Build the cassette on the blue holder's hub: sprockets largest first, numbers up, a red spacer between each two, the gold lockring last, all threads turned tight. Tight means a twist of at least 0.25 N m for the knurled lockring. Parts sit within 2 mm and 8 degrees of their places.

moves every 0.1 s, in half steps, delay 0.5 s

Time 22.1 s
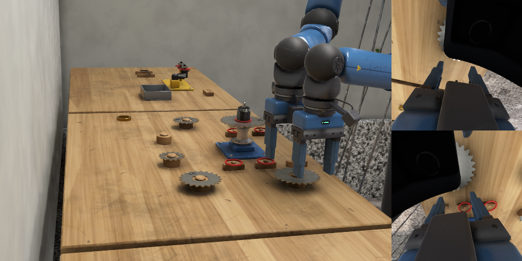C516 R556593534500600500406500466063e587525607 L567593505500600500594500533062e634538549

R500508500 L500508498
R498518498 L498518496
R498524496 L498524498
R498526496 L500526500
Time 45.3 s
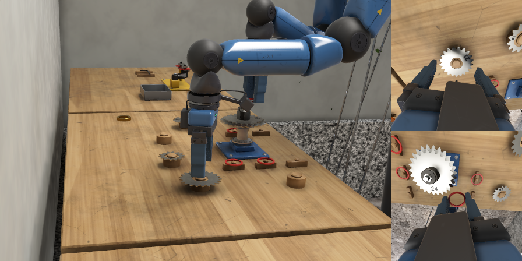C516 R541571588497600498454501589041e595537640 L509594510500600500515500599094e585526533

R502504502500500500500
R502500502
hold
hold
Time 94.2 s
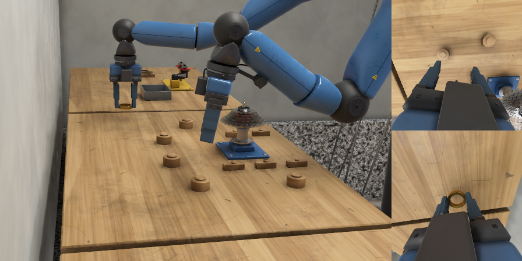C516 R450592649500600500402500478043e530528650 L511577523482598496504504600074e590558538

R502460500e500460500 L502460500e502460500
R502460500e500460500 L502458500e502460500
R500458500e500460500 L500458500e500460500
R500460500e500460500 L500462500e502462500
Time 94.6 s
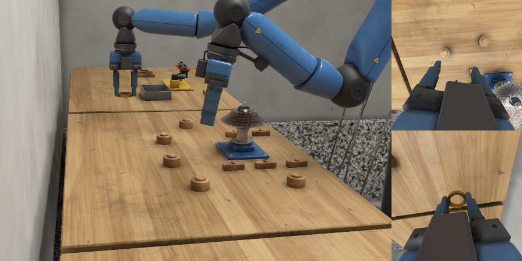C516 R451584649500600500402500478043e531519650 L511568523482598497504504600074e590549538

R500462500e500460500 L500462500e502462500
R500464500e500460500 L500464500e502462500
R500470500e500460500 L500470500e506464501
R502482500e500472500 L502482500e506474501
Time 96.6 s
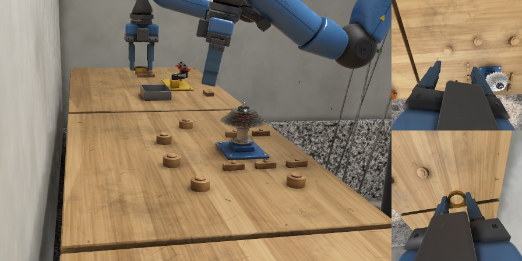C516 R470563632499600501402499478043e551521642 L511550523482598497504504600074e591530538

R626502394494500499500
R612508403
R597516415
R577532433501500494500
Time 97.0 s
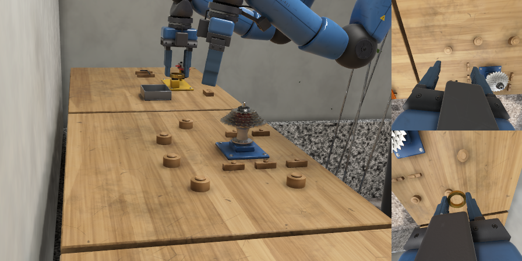C516 R499563608494600498403494478043e575532637 L511550523482598497504504600074e591530538

R556544450503500490500 L500500500
R534540472505500491500
R514526488505500493500
R505512495
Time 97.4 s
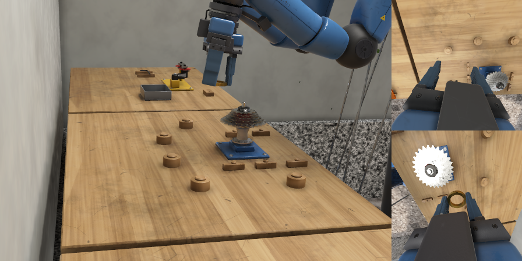C516 R525564586493600496403492479043e587536635 L511550523482598497504504600074e591530538

hold
hold
hold
hold
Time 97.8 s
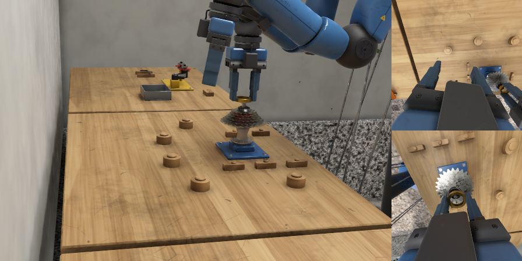C516 R536572577498600499402498479043e589536634 L511550523482598497504504600074e591530538

hold
R498502500
R498504500
R500506500
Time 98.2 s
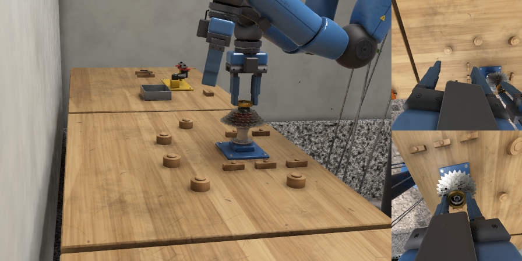C516 R536573576500600500402500479043e589535633 L511550523482598497504504600074e591530538

R502508500
R502508500
R500506500
R500504500
R500502500500508500500
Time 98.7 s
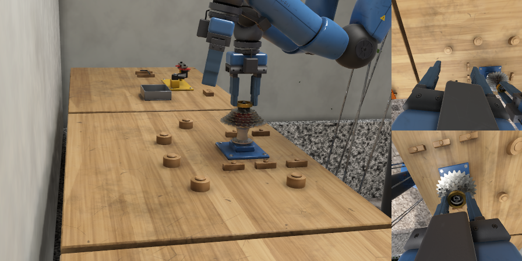C516 R536574576500600500402500479043e589535633 L511550523482598497504504600074e591530538

R500502500500546500500
R500502500500588500500
R500502500500608500500
R500502500500612500500
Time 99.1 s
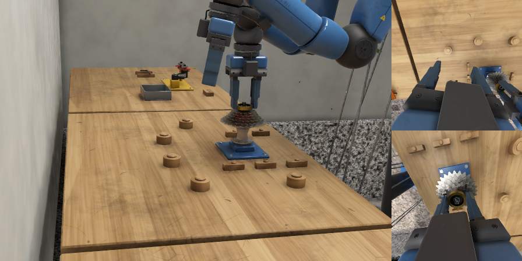C516 R536576576500600500402500479043e589536633 L511550523482598497504504600074e591530538

R500502500500612500500
R500502500500612500500
R500502500500612500500
R500502500500612500500
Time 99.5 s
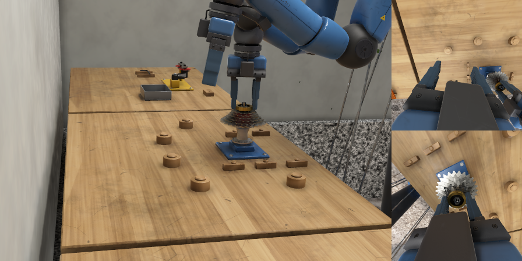C516 R536576576500600500401500513043e589536633 L511550523482598497504504600074e591530538

R500502500500612500500
R500502500500612500500
R500502500500612500500
R500502500500612500500
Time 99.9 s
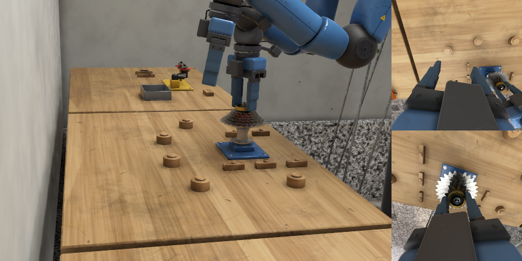C516 R536576576500600500454500589043e589536633 L511550523482598497504504600074e591530538

R500502500500610500500
R500502500500610500500
R500502500500612500500
R500502500500612500500
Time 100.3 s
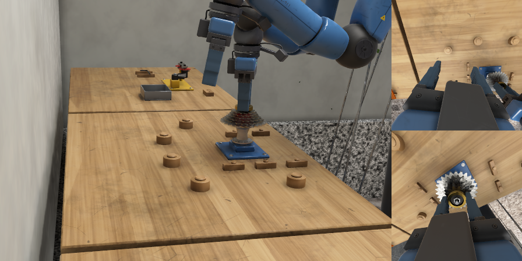C516 R536576576500600500538500593043e589536633 L511550523482598497504504600074e591530538

R500502498500612500500
R500502498500604500512
R500502500498564500500
R500502500500522500500
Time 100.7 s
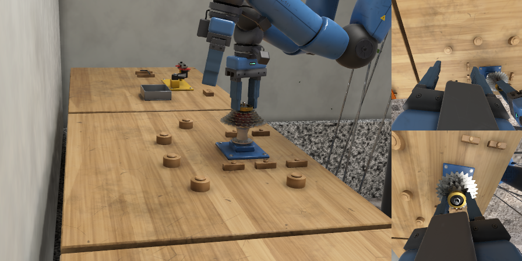C516 R536576576500600500590500543043e589536633 L511550523482598497504504600074e591530538

R500502500500504500500
hold
R500500500
R500500500500492500500
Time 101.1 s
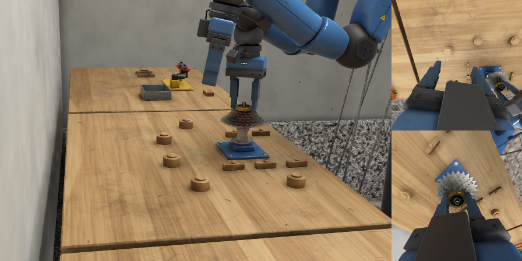C516 R536576576500600500592500462043e589536633 L511550523482598496504504600074e591530538

R500500500500450500500
R500498500500406500500
R500498500500388500500
R500500500500386500500
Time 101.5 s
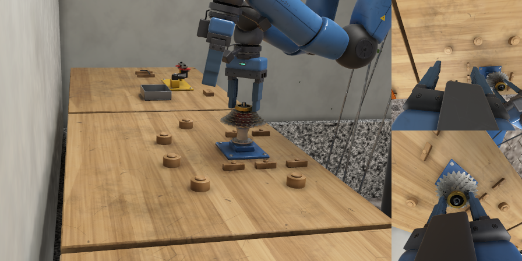C516 R536576576500600500588500453055e589536634 L511550523482598497504504600074e591530538

R502500500500386500500
R502500500500386500500
R500500500500384500500
R500500500500384500500
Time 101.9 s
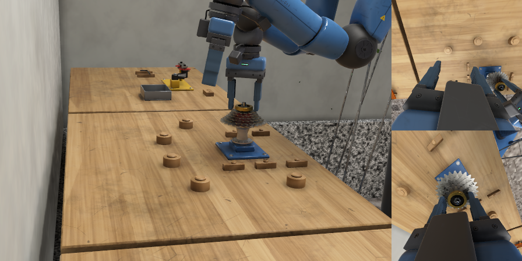C516 R536576576500600500599500489055e589536633 L511550523482598497504504600074e591530538

R500500500500386500500
R500500500500386500500
R500500500500384500500
R500500500500384500500
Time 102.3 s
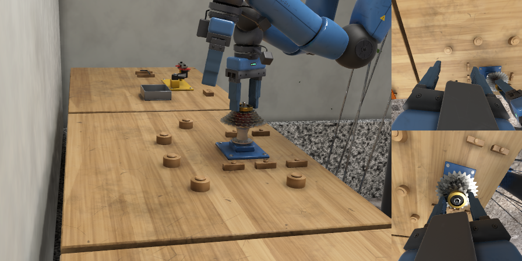C516 R536577576500600500564500577055e589536633 L511550523482598497504504600074e591530538

R500500500500384500500
R500498502500386500500
R502498502500386500500
R502500500500386500500
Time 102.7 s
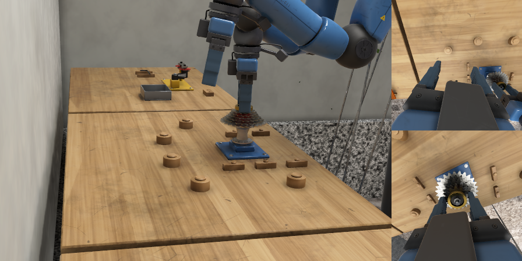C516 R536577576500600500481500598055e589536633 L511550523482598497504504600074e591530538

R500500500500384500500
R500500500500384500500
R500500500500386500500
R500500500500386500500
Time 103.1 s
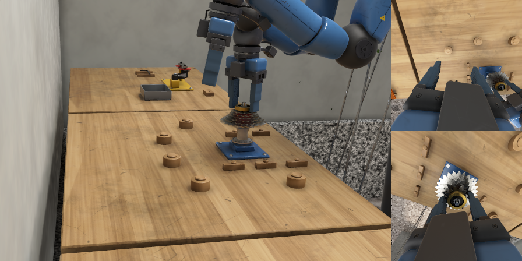C516 R536576576500600500412500547055e589536633 L511550523482598497504504600074e591530538

R500500500500384500500
R500500500500384500500
R500500500498386500500
R500500500498386500500
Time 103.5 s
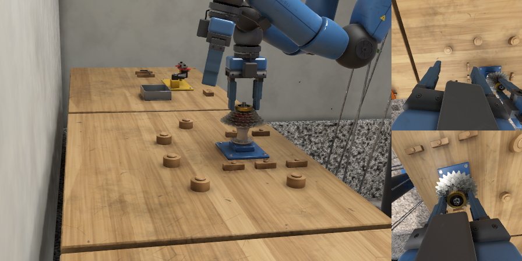C516 R536577576500600500408500460055e589536633 L511550523482598497504504600074e591530538

R502500500500384502500
R502498500500392502476
R500498500500434500500
R500500500
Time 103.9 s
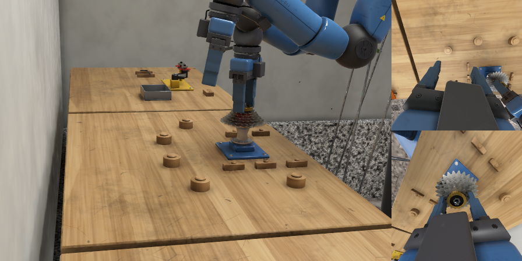C516 R536577576500600501462501407055e589536633 L511550523482598497504504600074e591530538

R500500500500498500500
hold
hold
hold
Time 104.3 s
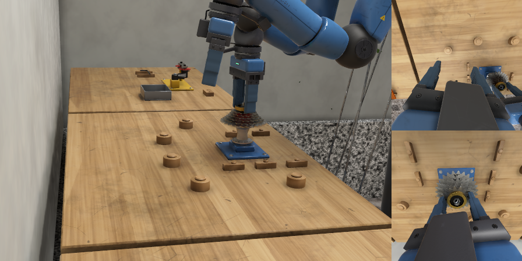C516 R536577576500600500551500414055e589536634 L511550523482598497504504600074e591530538

hold
R500500500500550500500
R500500500500598500500
R500500500500612500500
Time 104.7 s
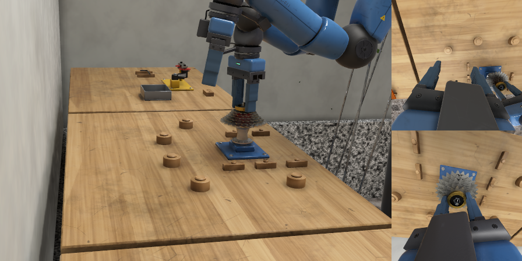C516 R536577576500600500554500416043e589536634 L511550523482598497504504600074e591530538

R500500500500614500500
R500500500500616500500
R500500500500616500500
R500500500500616500500
R500500498500616500500
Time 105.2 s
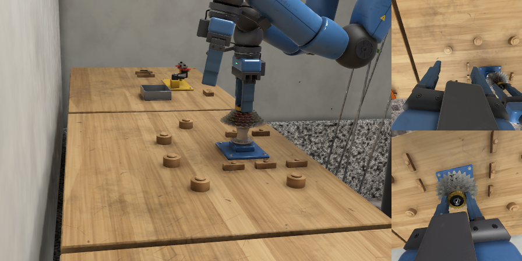C516 R536577576500600500509500400043e589536634 L511550523482598497504504600074e591530538

R500500498500616500500
R500500498500614500500
R500500498500614500500
R500500498500616500500
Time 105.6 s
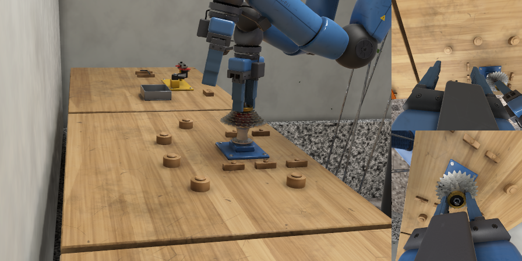C516 R536577576500600500421500439043e589536634 L511550523482598497504504600074e591530538

R500500498500616500500
R498500498500616500500
R498500498500616500500
R498500498500616500500
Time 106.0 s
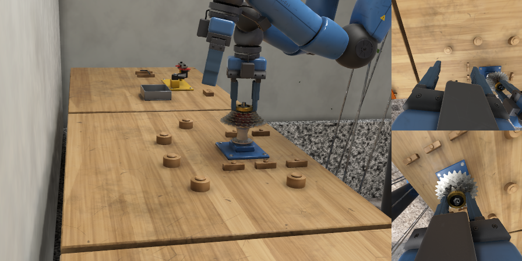C516 R536577577500600500403500522043e589536633 L511550523482598496504504600074e591530538

R498500500500616500500
R498500500500616500500
R498500500500614500500
R498500500500616500500
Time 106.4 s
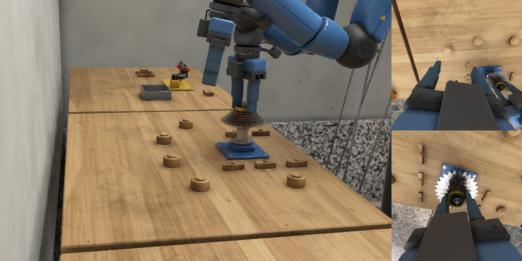C516 R536577576500600500456500590043e589536633 L511550523482598496504504600074e591530538

R498500500500616500500
R498500500500616500500
R498500500500616500500
R500500500500616500500
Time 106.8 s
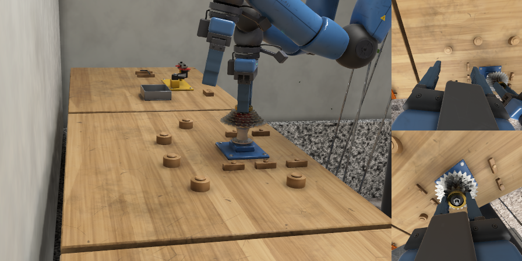C516 R536577576500600500532500595043e589536633 L511550523482598497504504600074e591530538

R500500500500614500500
R500500500500606500512
R500500500500566500500
hold
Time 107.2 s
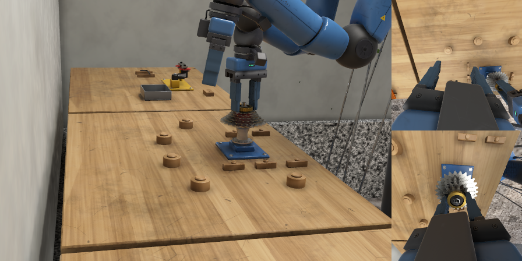C516 R536577576500600500597500524043e589536634 L511550523482598497504504600074e591530538

R500500500500504500500
hold
hold
R500500502500490500500
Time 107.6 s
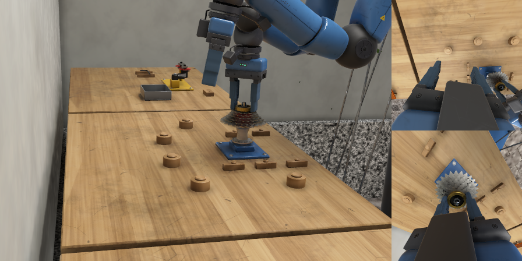C516 R536577576500600500590500456043e589536634 L511550523482598497504504600074e591530538

R500500502500450500500
R502500500500408500500
R502498500500388500500
R500498500500386500500
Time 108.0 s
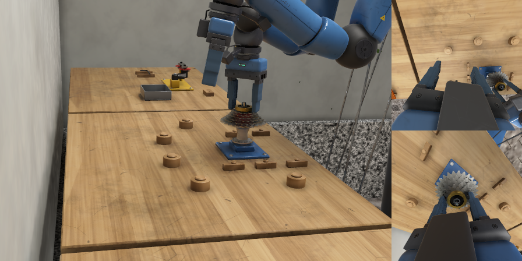C516 R536577576500600500588500452055e589536634 L511550523482598497504504600074e591530538

R500500500500386500500
R500500500500384500500
R500500500500384500500
R500498500500386500500
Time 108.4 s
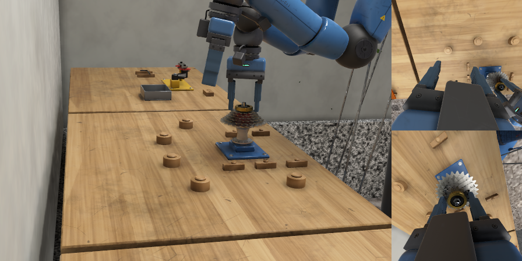C516 R536577576500600500600500499055e589536634 L511550523482598497504504600074e591530538

R500498500500386500500
R500500500500384500500
R502500500500384500500
R502500500500384500500
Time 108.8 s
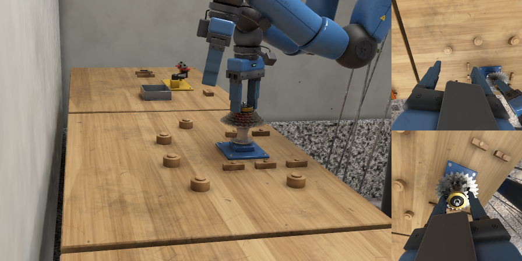C516 R536577576500600500555500584055e589536634 L511550523482598497504504600074e591530538

R500500500500386500500
R500498500500386500500
R500498500500384500500
R500500500500384500500
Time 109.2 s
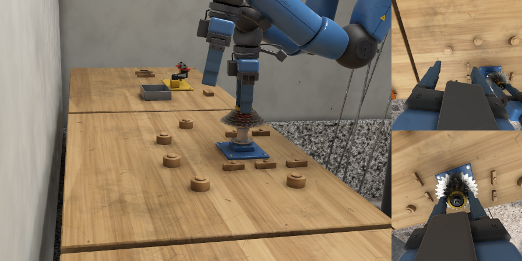C516 R536577576500600500470500595055e589536633 L511550523482598497504504600074e591530538

R500500500500386500500
R500498500500386500500
R500498500500384502500
R500500500500384502500
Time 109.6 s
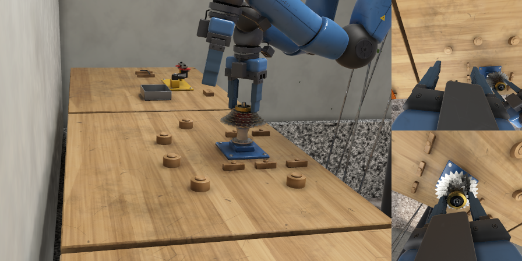C516 R536577576500600500407500536055e589536633 L511550523482598497504504600074e591530538

R502500500500386500500
R502500500500386500500
R500498500500384500500
R500498502500384500500
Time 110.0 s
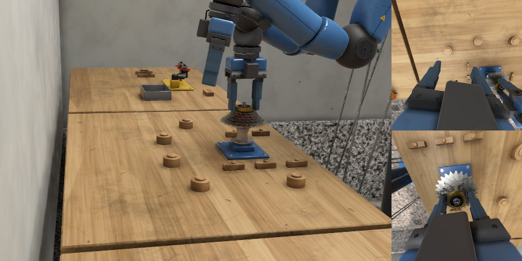C516 R536577576500600500413500451055e589536633 L511550523482598497504504600074e591530538

R500500502500386500500
R500500500500394500476
R500500500500434500500
R500500500500476500500
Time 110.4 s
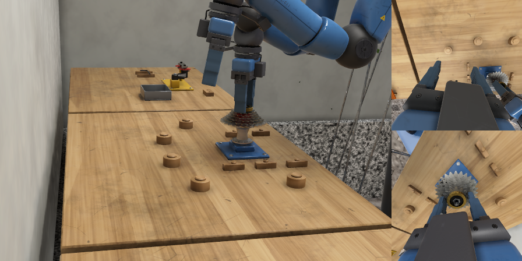C516 R536577576500600500483500401055e589536633 L511550523482598497504504600074e591530538

hold
hold
hold
hold
